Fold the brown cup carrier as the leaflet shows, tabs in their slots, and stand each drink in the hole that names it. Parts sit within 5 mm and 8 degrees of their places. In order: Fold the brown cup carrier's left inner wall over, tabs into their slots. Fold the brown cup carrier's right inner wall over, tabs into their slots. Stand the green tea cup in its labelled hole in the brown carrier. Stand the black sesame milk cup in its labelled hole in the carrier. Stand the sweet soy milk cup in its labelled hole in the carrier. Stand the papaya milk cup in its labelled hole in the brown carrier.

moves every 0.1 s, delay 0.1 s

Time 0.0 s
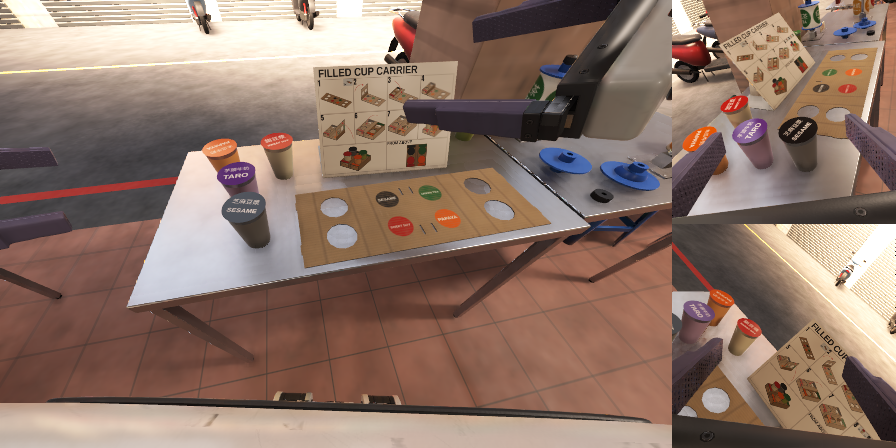C551 R535523328441529576563459565128e630551260 L416547305571533562563510423128e381582216

hold
B500500502
B500500508
B500500516
B500500524
R499500500 B500500532
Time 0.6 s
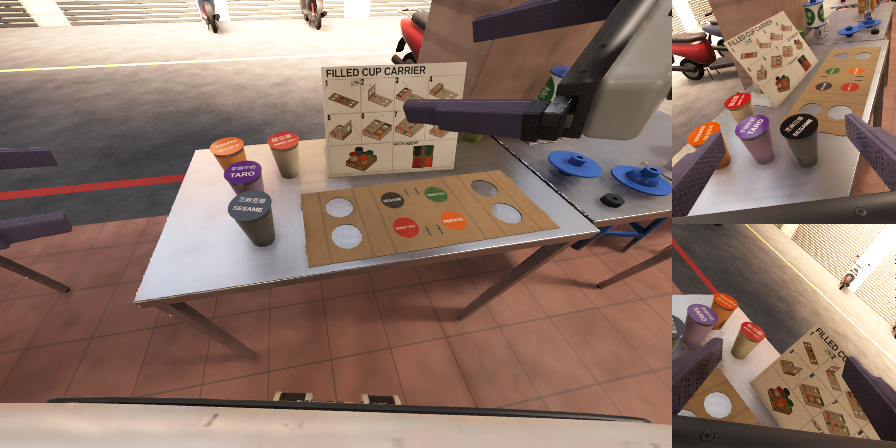C551 R535523328441529576563459565128e630551258 L416547305571533562563510423128e381582217

L499500499 B500500540
B500500546
B500500552
B500500558
R499500500 B500500564
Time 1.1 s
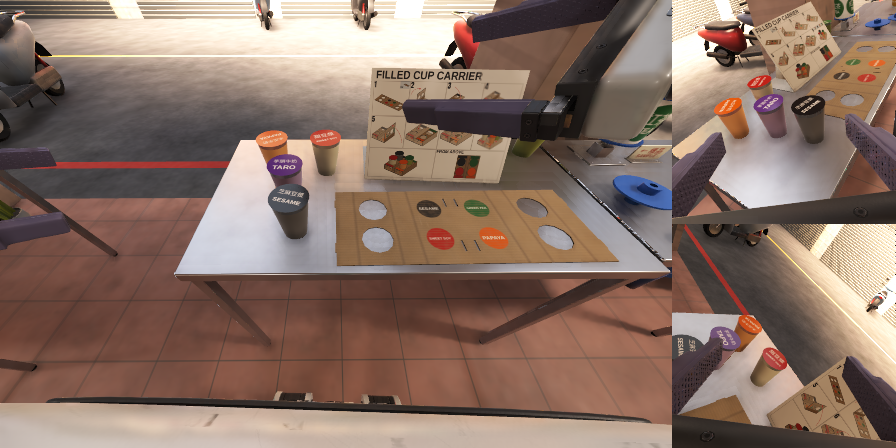C551 R535523328441529575563459565128e631551257 L416547305571533562563510423128e381582219

B500500569
B500500572
B500500575
B500500578
B500500580
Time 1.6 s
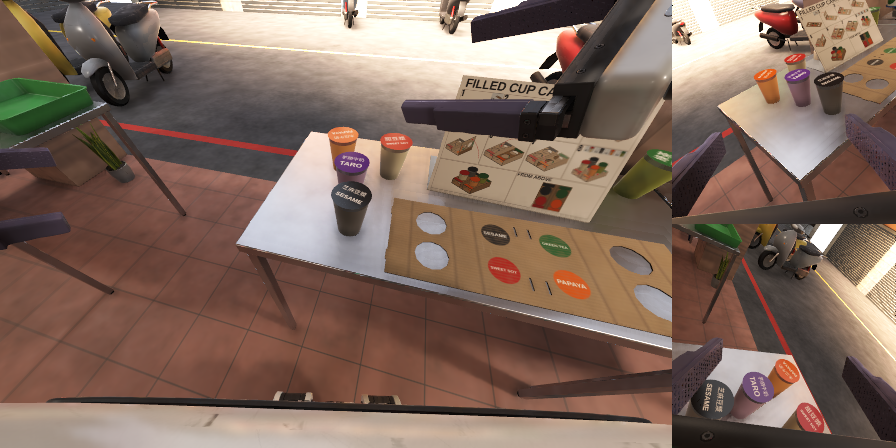C551 R535523328441529575563459565128e631551256 L416547305571533562563510423128e381582220

B500500581
R500500500 B500500581
B500500580
B500500578
B500500576
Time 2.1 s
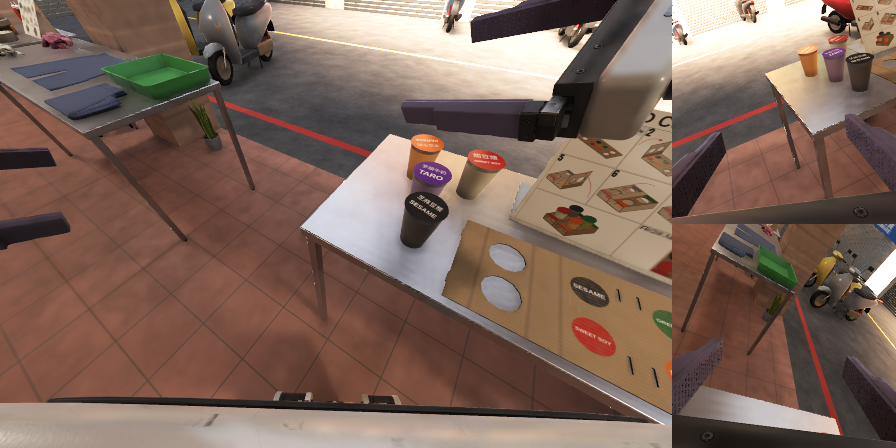C551 R535523328441529575563459565128e631551257 L416547305571533562563510423128e381582219

L500500500 B500500573
B500500569
B500500564
B500500559
B500500554
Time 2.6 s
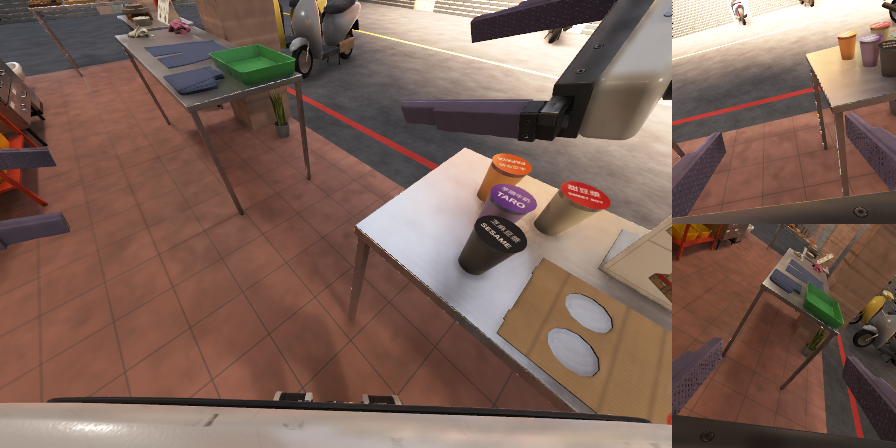C551 R535523328441529575563459565128e629551260 L416547305571533562563510423128e381582216

R501500500 B500500548
B500500541
B500500533
B500500526
L501500501 B500500518
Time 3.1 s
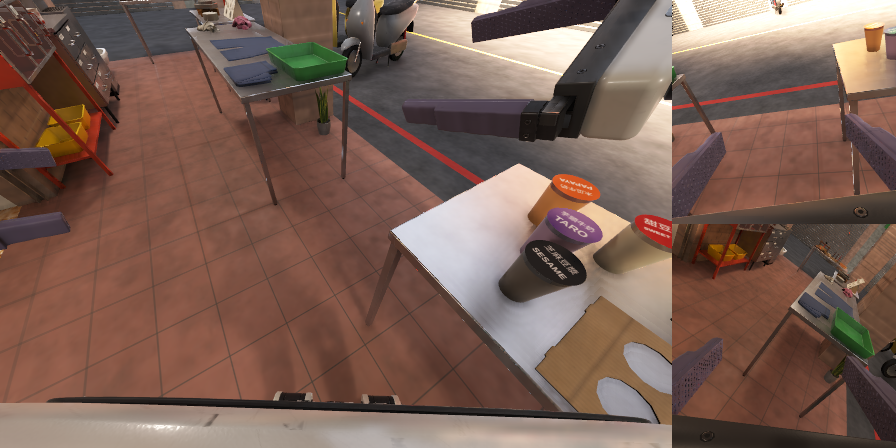C551 R535523328441529576563459565128e630551259 L416547305571533562563510423128e381582217

R501500500 B500500510
B499500504
B492500502
R500500499 B482500503
L500499498 B472500505
